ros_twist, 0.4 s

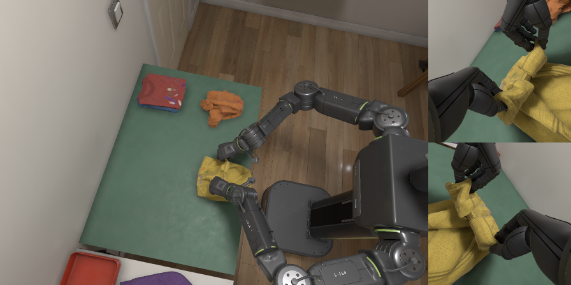R 577 -68 104, 1 0 -100, 91 41 0, 2, tips 13 28 105, 17 43 106, 5 41 107, -11 38 102, -24 40 92. L 579 51 104, 0 0 -100, -91 41 0, 0, tips 12 -30 105, 17 -41 105, 3 -41 105, -11 -38 102, -23 -39 92. Base. Camera 626 273 1155, 1 -36 -93, -98 -19 7

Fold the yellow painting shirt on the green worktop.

right_twist: {linear: {x: 0.000, y: 0.000, z: 0.000}, angular: {x: 0.00, y: 0.00, z: 0.00}}
right_gripper: {position: 0.000}
right_thumb: {thumb_x: 0.000, thumb_y: 0.000, thumb_z: 0.000}
right_index: {index_x: 0.000, index_y: 0.000, index_z: 0.000}
right_middle: {middle_x: 0.000, middle_y: 0.000, middle_z: 0.000}
right_ring: {ring_x: 0.000, ring_y: 0.000, ring_z: 0.000}
right_little: {little_x: 0.000, little_y: 0.000, little_z: 0.000}
left_twist: {linear: {x: 0.000, y: 0.000, z: 0.000}, angular: {x: 0.00, y: 0.00, z: 0.00}}
left_gripper: {position: 0.000}
left_thumb: {thumb_x: 0.000, thumb_y: 0.000, thumb_z: 0.000}
left_index: {index_x: 0.000, index_y: 0.000, index_z: 0.000}
left_middle: {middle_x: 0.000, middle_y: 0.000, middle_z: 0.000}
left_ring: {ring_x: 0.000, ring_y: 0.000, ring_z: 0.000}
left_little: {little_x: 0.000, little_y: 0.000, little_z: 0.000}
cmd_vel: {linear: {x: -0.125, y: -0.001}, angular: {z: 0.000}}
